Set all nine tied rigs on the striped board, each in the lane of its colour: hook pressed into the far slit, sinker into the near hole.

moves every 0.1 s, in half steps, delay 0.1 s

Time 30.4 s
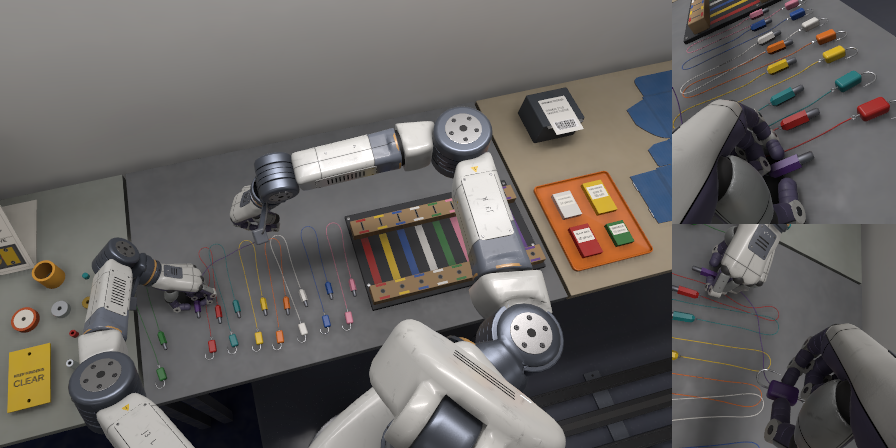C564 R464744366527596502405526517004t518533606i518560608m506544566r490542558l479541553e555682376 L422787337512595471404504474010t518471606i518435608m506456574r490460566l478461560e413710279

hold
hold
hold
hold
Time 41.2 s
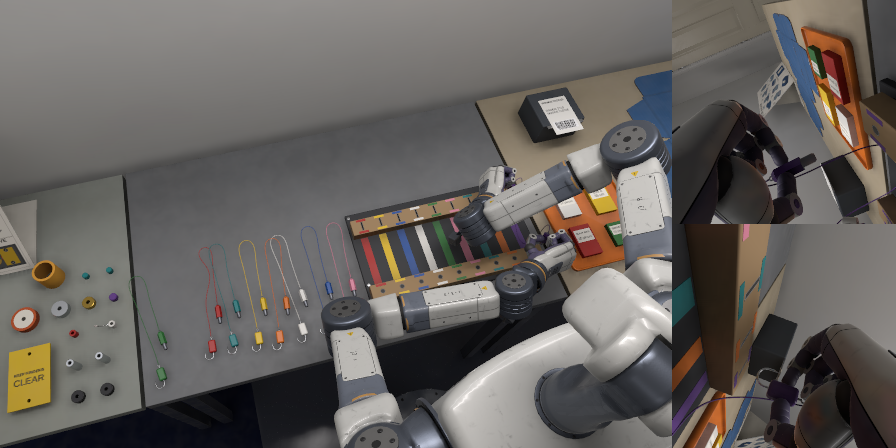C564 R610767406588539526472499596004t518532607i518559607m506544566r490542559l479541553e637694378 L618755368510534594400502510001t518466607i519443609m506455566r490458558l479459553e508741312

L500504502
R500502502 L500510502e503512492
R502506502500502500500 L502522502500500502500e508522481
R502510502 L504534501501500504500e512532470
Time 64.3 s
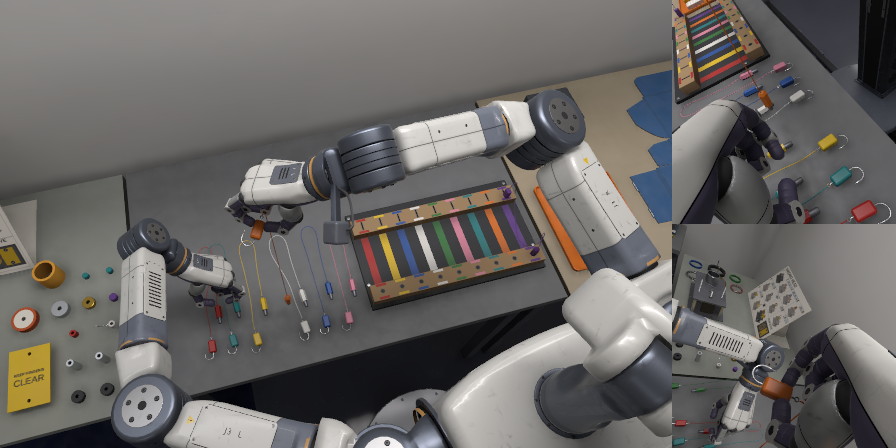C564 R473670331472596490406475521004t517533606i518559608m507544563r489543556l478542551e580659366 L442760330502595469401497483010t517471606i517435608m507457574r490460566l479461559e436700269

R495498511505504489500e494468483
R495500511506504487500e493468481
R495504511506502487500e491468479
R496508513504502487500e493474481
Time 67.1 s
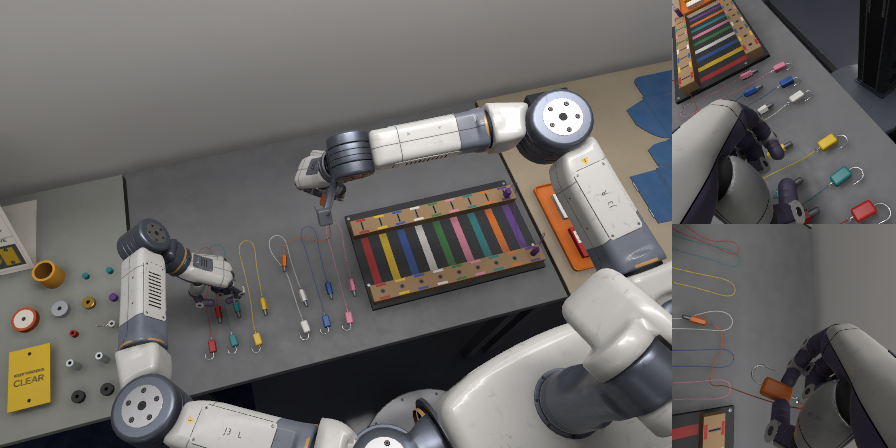C564 R499726375531594513411524538004t518532607i519559607m507544563r489543556l478542551e588665372 L442760330502595469401497483010t517471606i517435608m507457574r490460566l479461559e436700269

R561572518504504487500
R552562515503502490500
R538544511503502494500
R525528507501502496500
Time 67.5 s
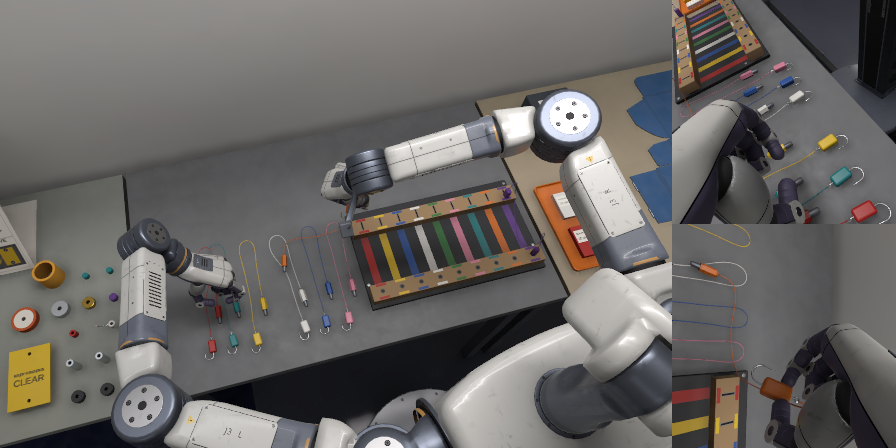C564 R512741379539591515414531541004t518532606i519559607m507544563r489543556l478542551e594669375 L442760330502595469401497483010t517471606i517435608m507457574r490460566l479461559e436700269

R512514502
hold
hold
hold
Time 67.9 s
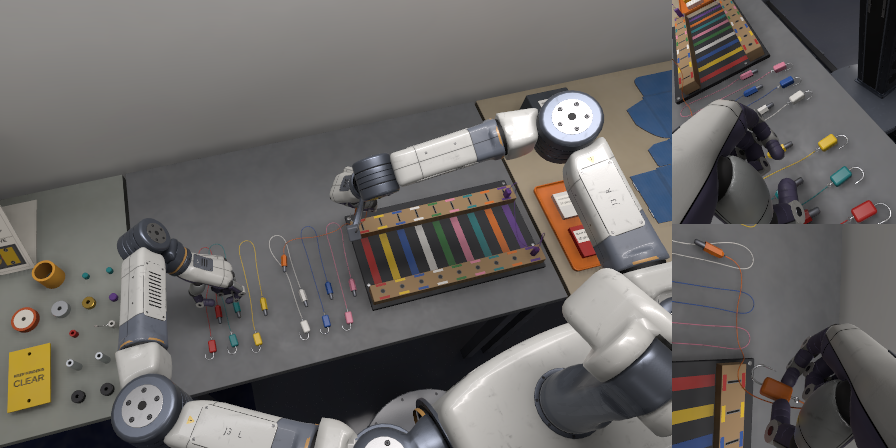C564 R516744380541590515415532542004t518532606i519559607m507544563r489543556l478542551e596671376 L442760330502595469401497483010t517471606i517435608m507457574r490460566l479461559e436700269

R500500500
hold
L500500502
L506502511
L511504523
L520508542500502500500
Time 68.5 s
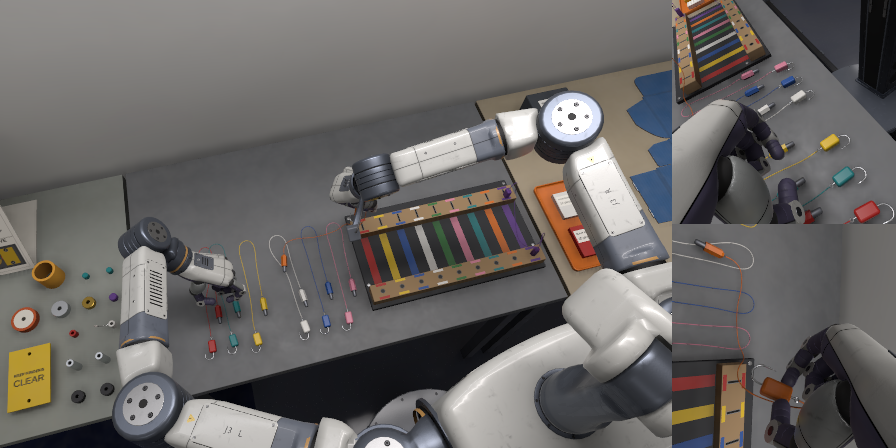C564 R516744380541590515415532542004t518532606i519559607m507544563r489543556l478542551e596671376 L443760332502595469401497483010t517471606i517435608m507457574r490460566l479461559e436700270

L528512561500504500500
L537516580500506500500
L542518589500506502500e543506595
L545518593
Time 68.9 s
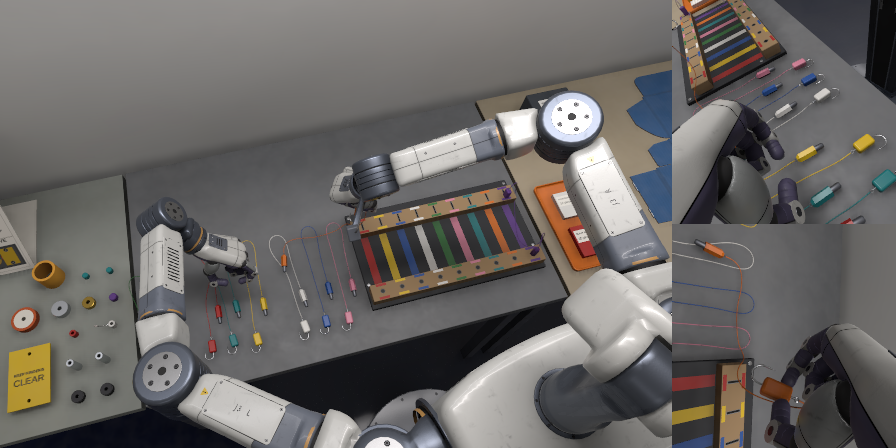C564 R516744380541590515415532542004t518532606i519559607m507544563r489543556l478542551e596671376 L448763345502595468401497486010t517471606i517435608m507457574r490460566l479461559e441702281

L544520591500504502500
L545526581500506500500
L546530573502506500500
L539534553502504500500
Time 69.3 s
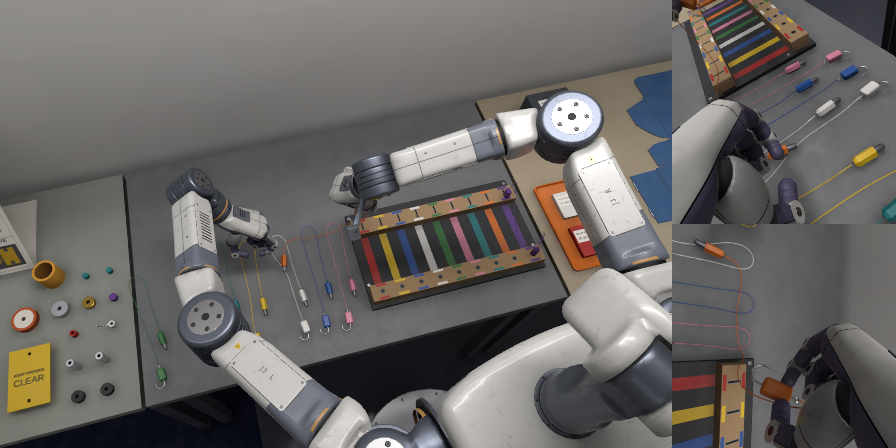C564 R516744380541590515415532542004t518532606i519559607m507544563r489543556l478542551e596671376 L458767362500595468401497489010t517471606i517435608m507457574r490460566l479461559e454704302

L535536536500504502500
Ri501494497 L525530519
L515522510500502500500
L506510503
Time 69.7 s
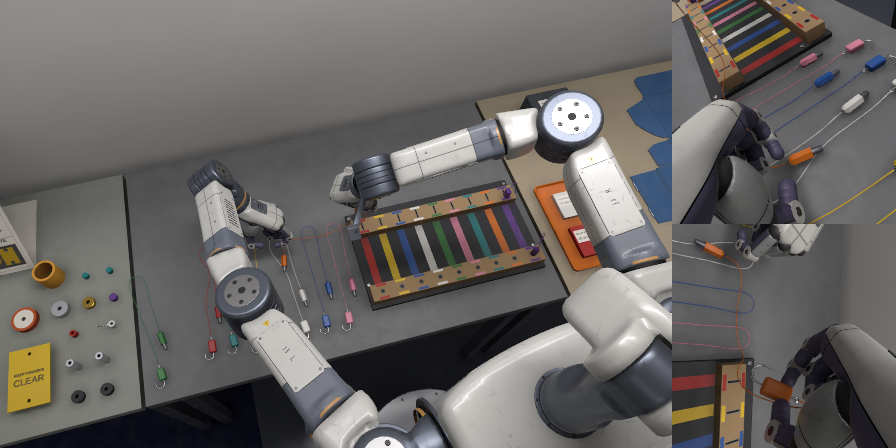C564 R516744380541590515415532542004t518533606i519559608m507544563r489543556l478542551e596671376 L464774369499595468400496492010t517471606i517435608m507457574r490460566l479461559e466707313

L502504502
hold
hold
hold
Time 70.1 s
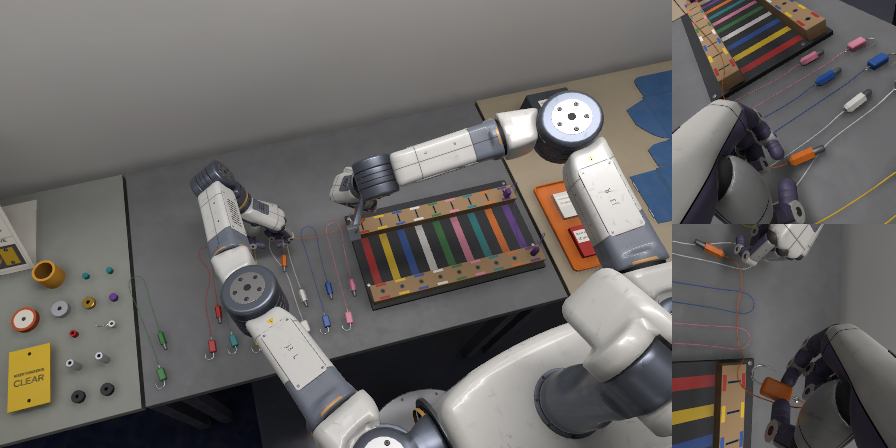C564 R516744380541590515415532542004t518533606i519559608m507544563r489543556l478542551e596671376 L465775369500595468400497492010t517471606i517435608m507457574r490460566l479461559e468708315

L506506497502500500500
L511514492502500498500
L518524485501500494500
L522532485501500492500
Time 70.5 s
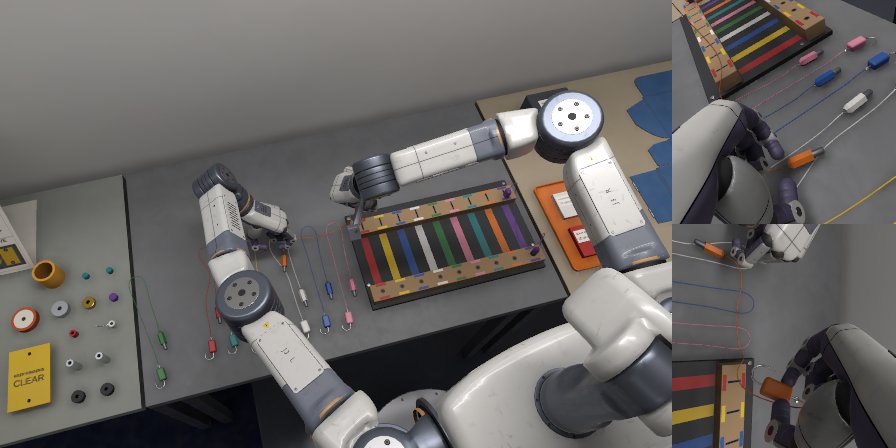C564 R516744380541590515415532542004t518533606i519559608m507544563r489543556l478542551e596671376 L466776368500595469400498492010t517471606i517435608m507457574r490460566l479461559e466709313

L522538485501500492500
L519540489501500494500
L511534492501500496500
L506526497
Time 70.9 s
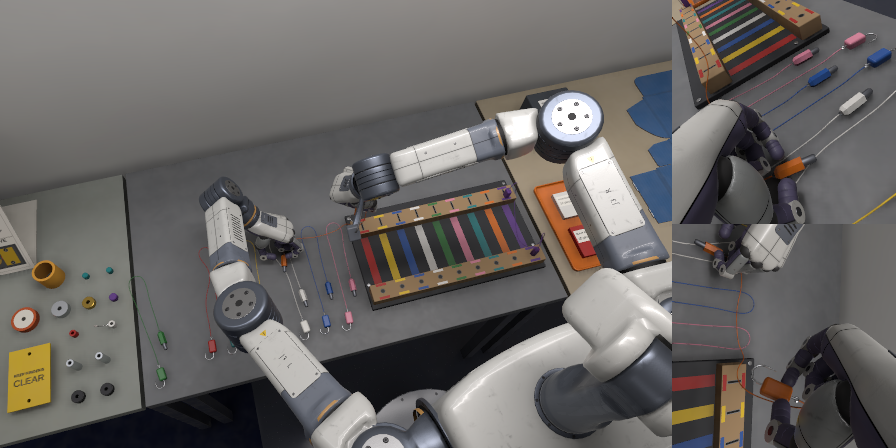C564 R516744380541590515415532542004t518533606i519559608m507544563r489543556l478542551e596671376 L470784366505595470400503492010t517471606i517435608m507457574r490460566l479461559e465714310

L502518498
L502512500
hold
hold
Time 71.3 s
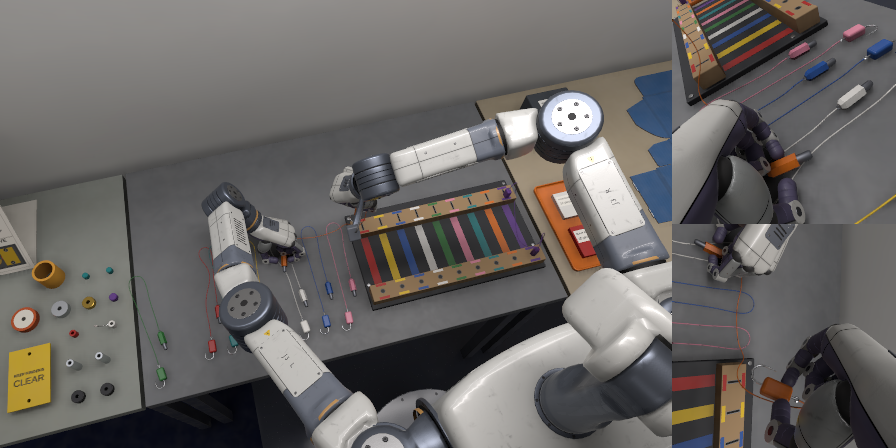C564 R516744380541590515415532542004t518533606i519559608m507544563r489543556l478542551e596671376 L471787365506595470400503492009t517470606i517435608m507457574r490460566l479461559e467716310

hold
Rt501503499i501495497 Lt500495501i501505500
hold
Rt500502499i500496498 Li501505500
Rt500502499m500500501r500500501l501500501 L500502500i500505500
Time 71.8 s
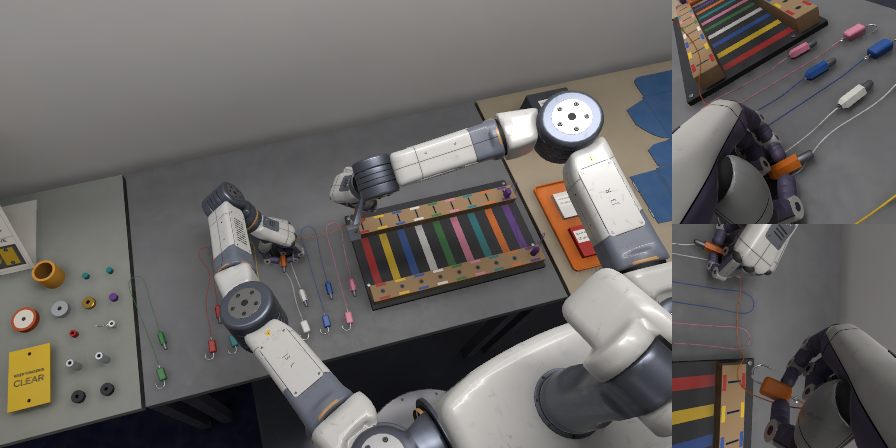C564 R516744380541590515415532542004t518532607i519559608m507544563r489543556l478542551e596671376 L471787365505595470400503492003t518466607i518439608m507457574r490460566l479461559e467716310

Lt500502499i500502499
Rm500500502r500499502l501499502 Lt500499498i500504498m500500498r500500498l500500499
Lt500495497i501507496m500500497r500500497l500500497
Rm500500502 Lm500500497l501500497
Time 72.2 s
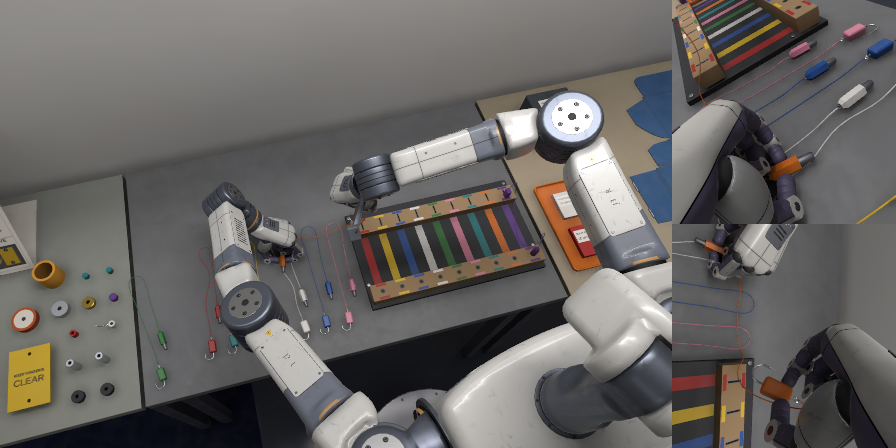C564 R516744380541590515415532542005t518532607i518559608m507544565r490542558l479541552e596671376 L471787365505595470400503492002t518467605i518442608m507457573r490460565l479461559e467716310

Rt500501499r500500501 Lt500495498m500500497r500500497
Lm500500497r500500497l501499498
Rl500500501 L500502500t501495498m500500497l500500498
Li501506497m500500497r500500497l500500498
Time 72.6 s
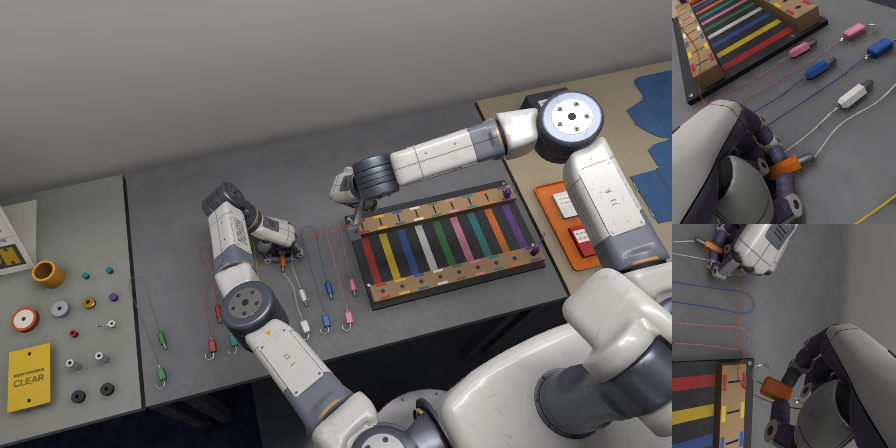C564 R516744380541590515415532542005t518532606i518559608m507544566r490542559l479541553e596671376 L471787365506595470400503492001t518466605i518442607m507456569r490460562l479460555e467716310

L500500500m500500497l500500498
L500498500m500500497r500499497l500499498
L500488500
L500474498t500495498m500499498r500499498l500499498
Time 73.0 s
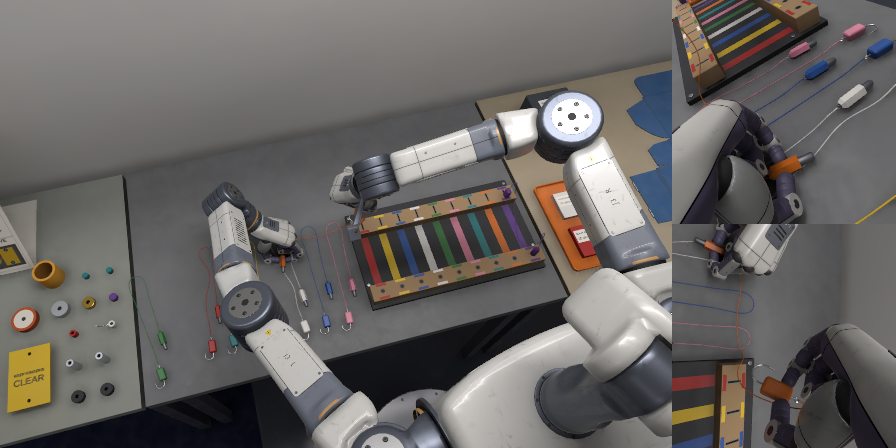C564 R516744380541590515415532542005t518532606i518559608m507544566r490542559l478541554e596671376 L471787365505595470400503492001t518466605i518442607m507456565r490460558l479460553e467716310

R506500501502500500500 L501454496502500500500e456474474
R517500504504502497500 L507436493506500499500
R536500509507506495500 L522426485510500499500m500499499r500499499l500499499
R556500515509508495500 L541426474516500500500
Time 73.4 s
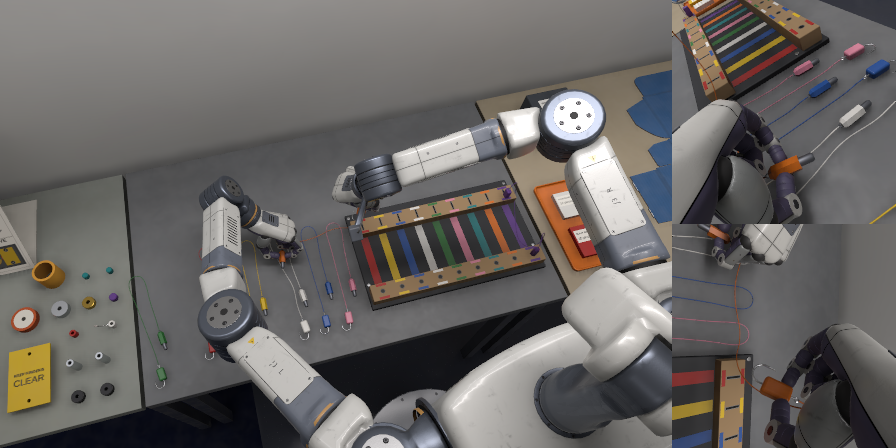C564 R518744381542589516416532543005t518532606i518559608m507544566r490542559l478541554e597670376 L472777365505596472400503492002t518466605i518442607m507455564r490459557l478459551e459712305

R577500520511510492500e549478508 L560434464522502499500
R592500526515514490500e555476507 L581446457526502499500r499498499
R600502527517516490500e557478505 L596456451528502498500
R603504529519516489500e557482505 L604462448530502498500e461486431
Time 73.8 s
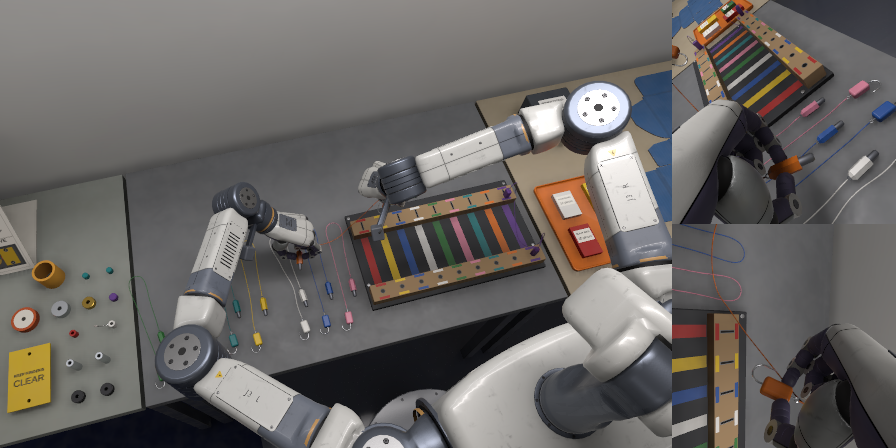C564 R534744385548585521421532553005t518532606i518559608m507544566r490542559l478541554e606667378 L485765358505599488400504494002t518466605i518442607m507455563r490457556l478458550e446707289

R600504527519516487500e555484501 L606462448532502498500e472488439
R594504526517516488500e551490501 L604462448532502500500
R592508526517516488500e544494500 L606464448532502498500
R588512525519516487500e536498499 L604466448532504498500
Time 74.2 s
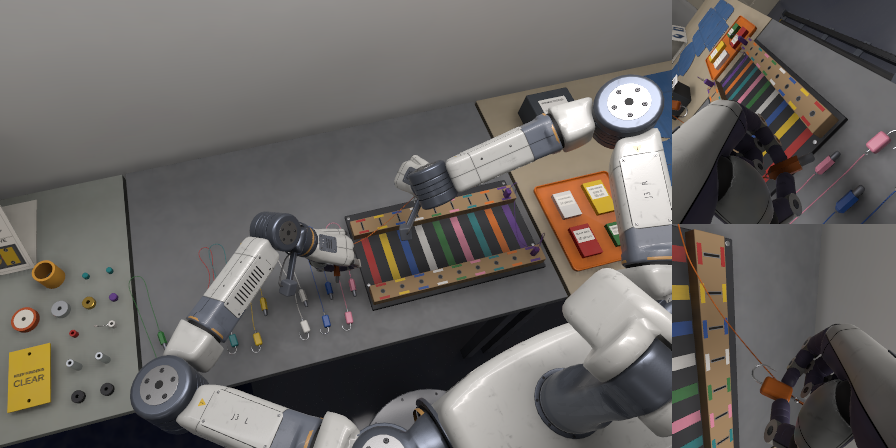C564 R554745391557578525430530565005t518532606i518559608m507544566r490542559l478541554e617664378 L505757348504599510400505496002t518466605i518442607m507455563r489457556l478458550e440705277

R582514523519516487500e532500500 L604466448530504498500
R576516522519516487500e526504501 L602466448530502500500
R574516523517516488500e522506501 L605466452532502500500
R569518519517516490500e520512501 L603470458532504498500
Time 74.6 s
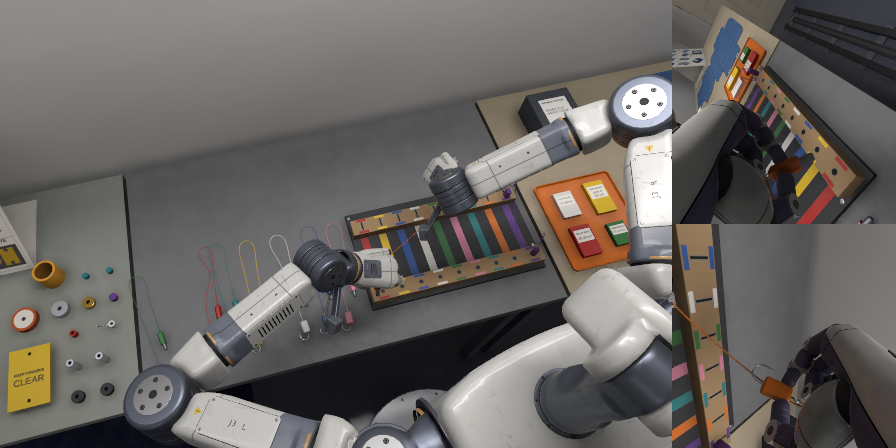C564 R571748396566570527440526576005t518532606i518559608m507544566r490542559l478541554e624664378 L526750339504595531400505499002t518466605i518442607m507455563r489457556l478458550e438704273

R563516518519516489500e523528505 L603476470530504498500
R559514516519516487500e521534505 L602484491530502500500
R555514517517516488500 L603492513530502500500
R550514515517516490500 L601502531532502498500
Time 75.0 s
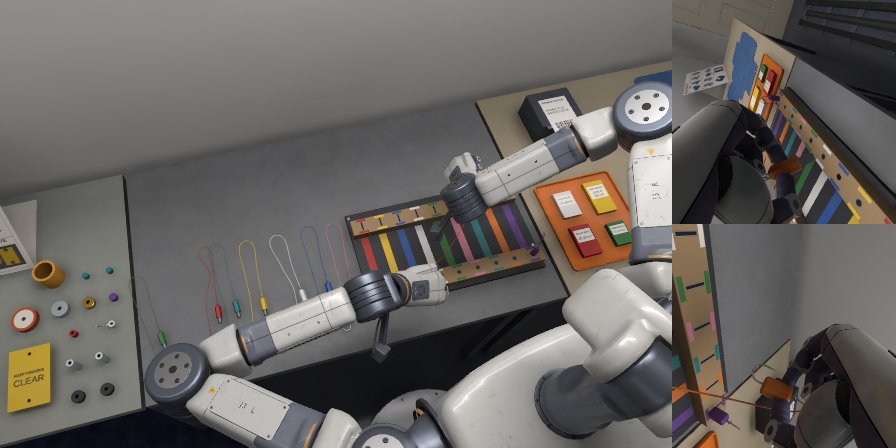C564 R584750399574561527451521585005t518532606i518559608m507544566r490542559l478541554e629669379 L547746335506586550400505502002t518466605i518442607m507455563r489457556l478458550e443709282

R546514514519514489500 L601508543532502498500
R540514511519514487500 L601512549532502500500
R532516510519516487500 L600514553533502502500
R523520507519516487500 L600514553532502500500
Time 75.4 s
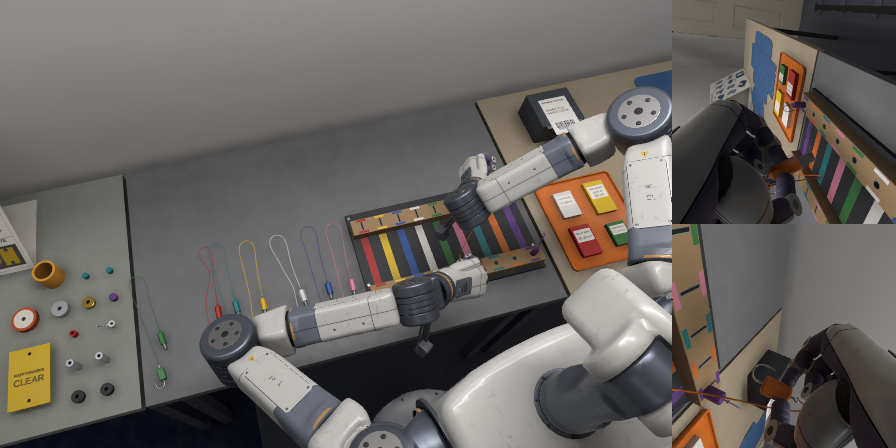C564 R594753402581552526462513591005t518532606i518559608m507544566r490542559l478541554e629673379 L568746344507573568400505505002t518466605i518442607m507455563r489457556l478458550e458723298

R517522506517516490500 L598516554532502500500
R515522504517516490500 L598516554532502500500
R513524504515514490500 L596518552533502502500
R511530505513510492500e468528502 L589522549534502501500
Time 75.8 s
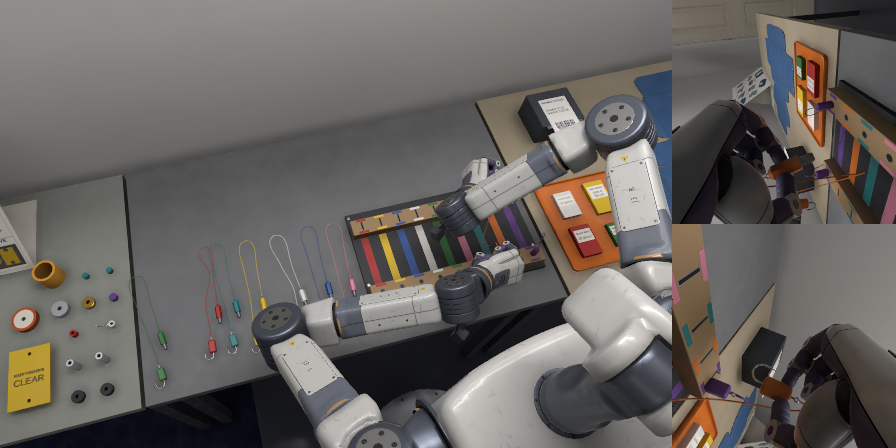C564 R597757403587543522473504596005t518532606i518559608m507544566r490542559l478541554e624678380 L588748355508557582400504507002t518465605i518442607m507455563r489457556l478458550e478734306

R508534503509506495500 L578526544532502500500
R506534501506504497500 L564530538528502500500
R504532501 L548528530522502501500
R502526502 L531524520516502502500
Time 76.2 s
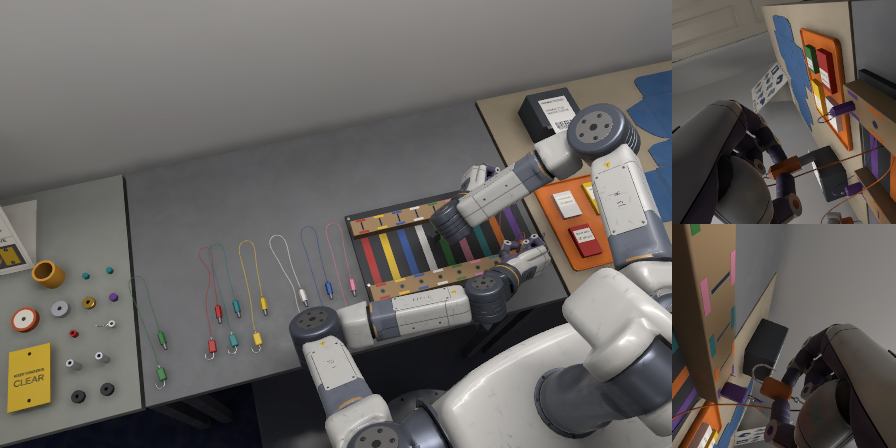C564 R599763403590539521478499597005t518532606i518559608m507544566r490542559l478541554e619684381 L603752364509539591400503509002t518466605i518442607m507455563r489457556l478458550e494742307

R500518500 L515516510510500501500
L505508505
hold
hold
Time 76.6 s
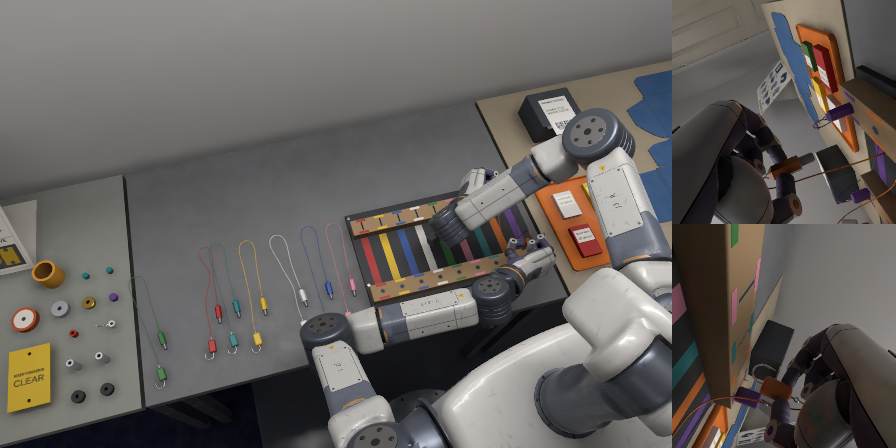C564 R599766403590539521478499597005t518532606i518559608m507544566r490542559l478541554e618687381 L607755366509534594400502509002t518465605i518442607m507455563r489457556l478458550e499746306

hold
L500500500
hold
R500500500 L500504500
R502502500498500500500 L500510500
R502504500496502499500 L500522500
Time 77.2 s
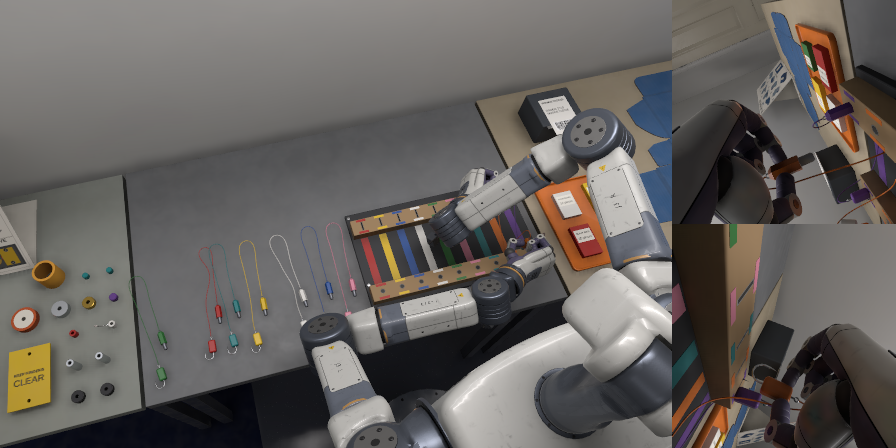C564 R599766403590539521478499597005t518532606i518559608m507544566r490542559l478541554e618687381 L607755366509534594400502509002t518466605i518442607m507455563r489457556l478458550e499746306

R502506500496502499500 L500534500
R500508500496502499500 L500546500498502498500
R500510500494502499500 L502548502
R500510500494502499500 L502546500
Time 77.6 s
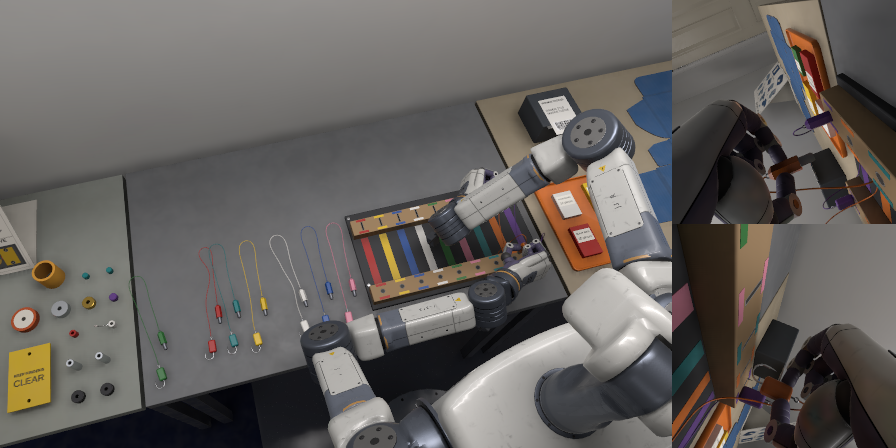C564 R600767403590539519479502598005t518532606i518559608m507544566r490542559l478541554e618688381 L607762366510534593401502510002t518465605i518442607m507455563r489457556l478458550e499749303

R502508500 L502538500
R502508500498500500500 L500530500
R500506500 L500522500
R500506500 L500516500
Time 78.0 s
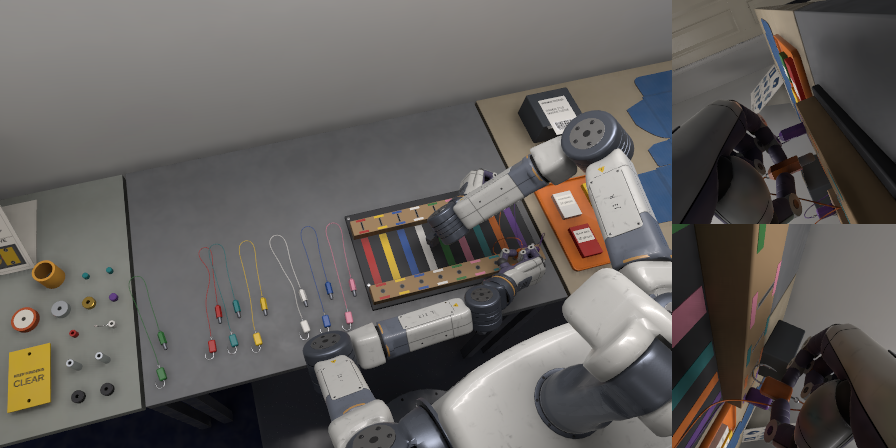C564 R600769403591539517480505598005t518532606i518559608m507544566r490542559l478541554e618689381 L607770366510534593401502510002t518465605i518442607m507455563r489457556l478458550e500752299

L500510500
R500504500
hold
L498506502t503495498
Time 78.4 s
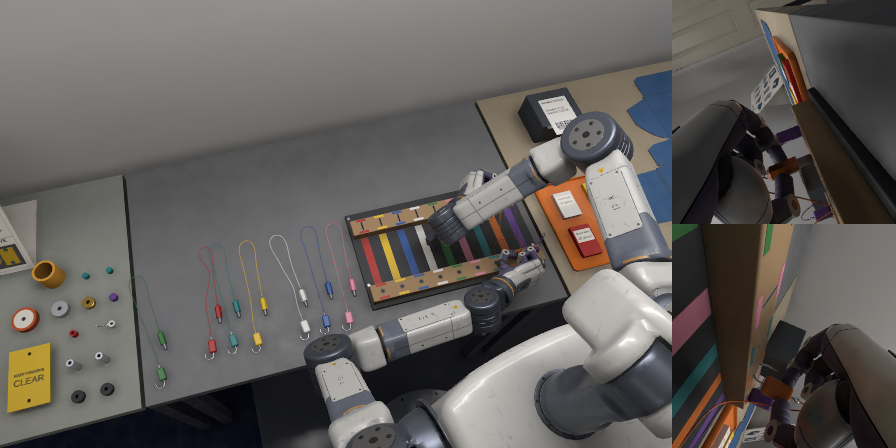C564 R600770403591539517480505598005t518532606i518559608m507544566r490542559l478541554e618689381 L607771366511534593401503510002t516465605i518442607m507455563r489457556l478458550e500753298

Rt499502499
Rt499503499i501495498r500500499l501500499
Rt499504498i501494497m500500499r500500498
Rm500500498r500501498l500501498 L498504500
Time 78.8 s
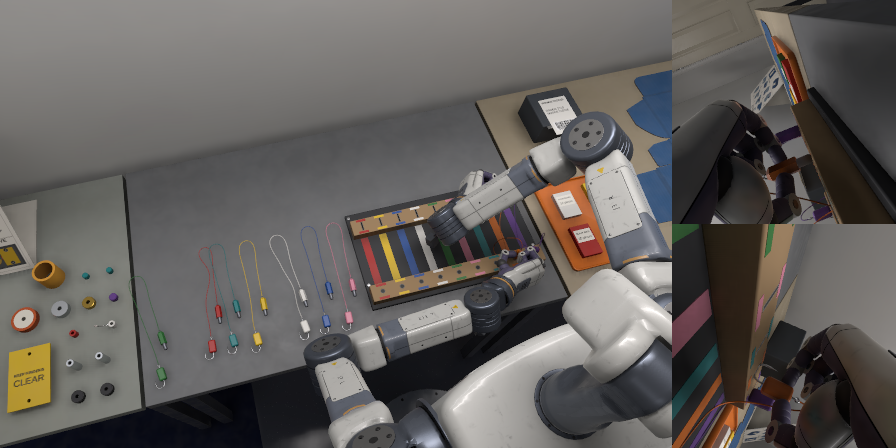C564 R600770403591539517479505598004t517533606i518559608m507544566r490542559l479541553e618689381 L607771366511534593401503510002t517465605i518442607m507455563r489457556l478458550e500753298

Rt500505497i501493496r500501498 L498500500
Rt500505498m500501498 L498498502
Rl500500499 L501496504
L501496504
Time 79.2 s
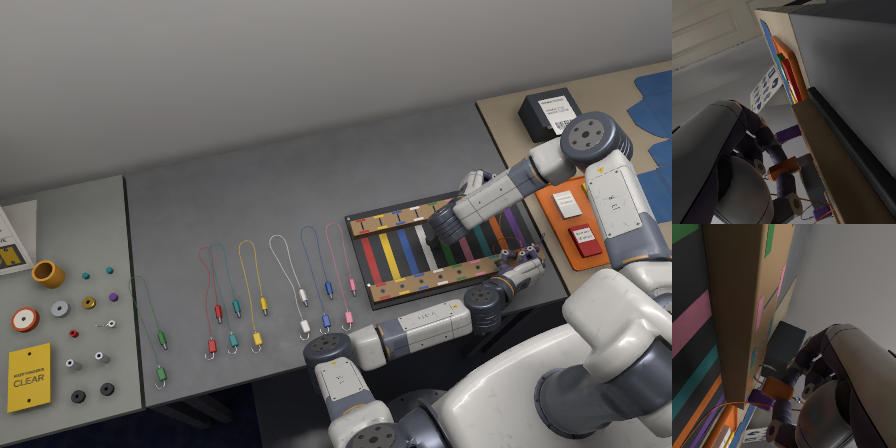C564 R600770403591539517479505598004t517533606i518559608m507545564r490543557l478542552e618689381 L607770366510535593401502510002t518465605i518442607m507455563r489457556l478458550e500753298

L503498504
L503502504
L502504502
L500506500
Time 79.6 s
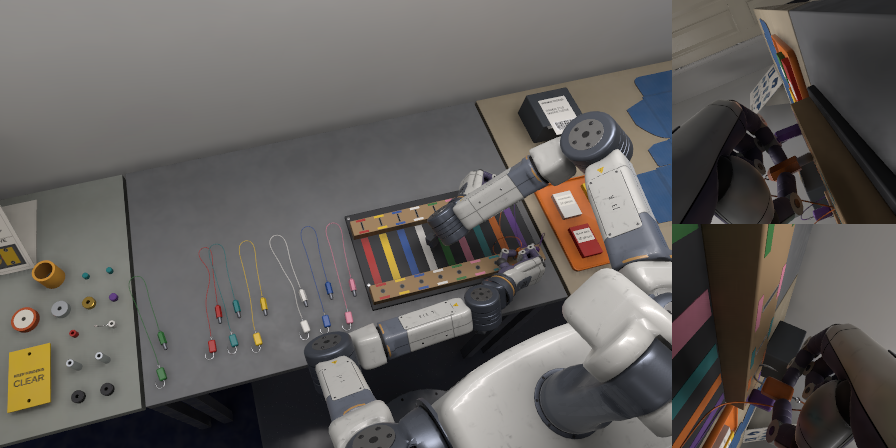C564 R600770403591539517479505598005t517533606i518559608m507545563r490543556l478541551e618689381 L607771367510534593401502510002t519466606i518443607m507455563r489457556l478458550e501752298

hold
L500504500
hold
hold
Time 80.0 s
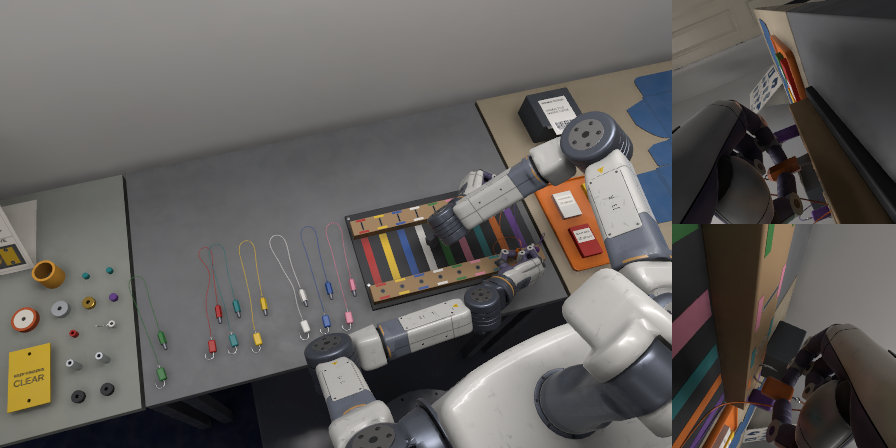C564 R600770403591539517479505598005t517533606i518559608m507545563r490543556l478541551e618689381 L607771367510534593401502510002t518466606i518443607m507455563r489457556l478458550e501753298

hold
Rt502511495i503487493m500499501r500500501l501500501 Lt501488494i502512494m500501501r500501501l501500502
Rt503520489i505480487 Lt503480488i504519488m500501502r500501502l501501502
Rt504524485i505476482 Lt504475484i506523483m500500501r500500501l501500501
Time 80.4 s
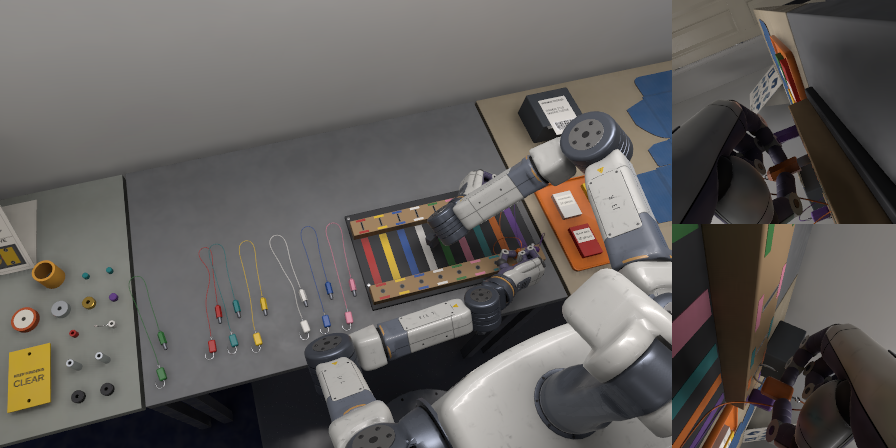C564 R600770403591539517479505598004t517533606i521559608m507545564r490543557l478541551e618689381 L607771366510534593401502510001t518465605i518443608m507455564r490457556l478458551e501753298

Ri504476481m500500499r500500499 Lm500500499
Rt505525484i506475481l500500499 Lt504475484i506524482r500499499
Li506524481m500500499l500500499
L500502502r500500499
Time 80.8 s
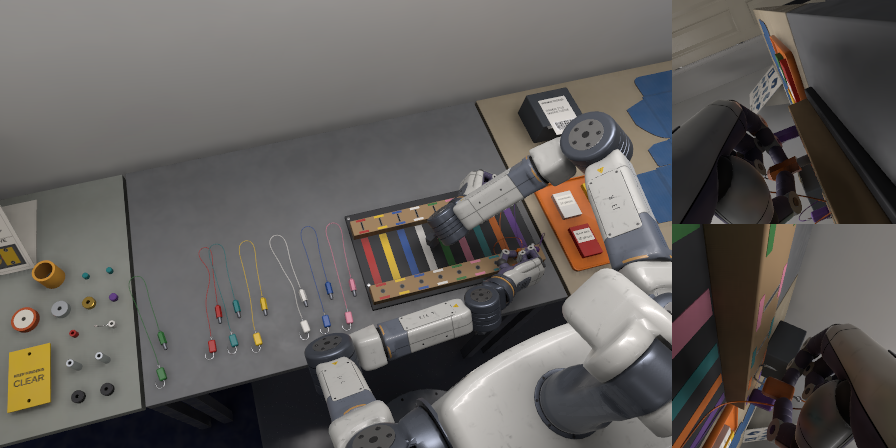C564 R600770403591539517480505598003t517534606i518559608m507545563r490543557l478541551e618689381 L607771366510535593401502510000t518464605i518443608m507455563r490457557l479458552e501753298

R498502502t503521487i505478484m500501499r500501499l500501499
R498504502t503517491i504481488m500501498r500501498 L500504502
R498508500t502513494i503485491l500501499 L498506500
R500510500t502511495i503486492 L498508500
